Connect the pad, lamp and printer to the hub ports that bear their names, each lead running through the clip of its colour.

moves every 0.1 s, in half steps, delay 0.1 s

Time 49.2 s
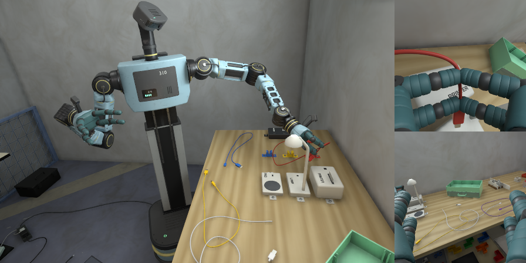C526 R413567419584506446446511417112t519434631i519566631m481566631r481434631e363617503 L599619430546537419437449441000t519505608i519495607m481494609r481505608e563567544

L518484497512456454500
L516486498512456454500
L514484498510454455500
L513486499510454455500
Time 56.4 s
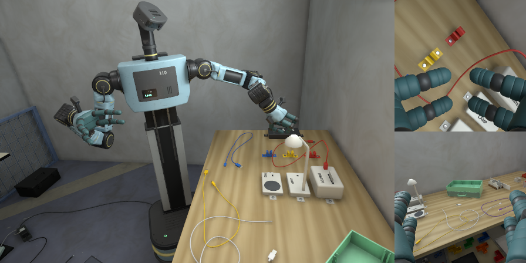C526 R413567419584506446446511417112t519434631i519566631m481566631r481434631e363617503 L583615472555584495551462423017t519516609i519483609m481484609r481517609e560576549

L522500565459476538500
L519500559461480531500
L509500544469486519500
L503500529477490512500
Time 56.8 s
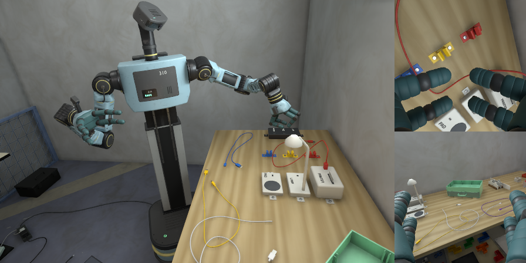C526 R413567419584506446446511417112t519434631i519566631m481566631r481434631e363617503 L586616482536591480569460440017t519517609i519483609m481484609r481517609e552585564

L498500516486494503500
hold
hold
hold
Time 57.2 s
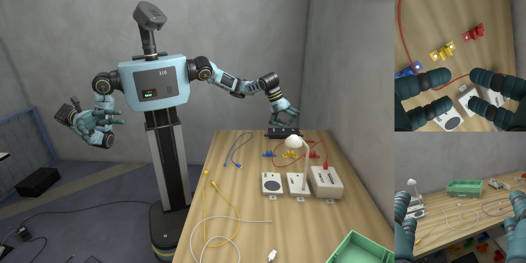C526 R413567419584506446446511417112t519434631i519566631m481566631r481434631e363617503 L586616485534590474572457445017t519516609i519483609m481484609r481517609e546591568

L500498504501496504500t500502500i500499500m500498500r500501500
L503500507501490508500
L510502515500480515500t500501500
L519504520500472522500i500499500r500501500
L525506529501460530500
